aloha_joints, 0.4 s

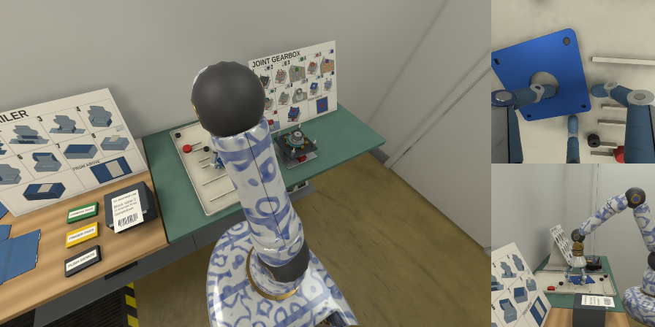R joints -19 22 -25 113 9 48 -75, 466 -23 11, -2 -4 -100, 42 90 -5, 60, tips 0 -38 140, 33 19 138, -33 19 138. Torso joints 447. Base. Camera 5 118 613, 54 -27 -80, -45 -89 0
[-0.334, 0.390, -0.433, 1.974, 0.156, 0.833, -1.311, 0.42, 0.000, -0.038, 0.140, 0.033, 0.019, 0.138, -0.033, 0.019, 0.138, 0.447, 0.000, 0.000, 0.000]

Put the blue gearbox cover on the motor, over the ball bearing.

[-0.334, 0.399, -0.431, 1.978, 0.157, 0.824, -1.310, 0.35, 0.000, -0.032, 0.134, 0.028, 0.016, 0.133, -0.028, 0.015, 0.133, 0.446, 0.000, 0.000, 0.000]
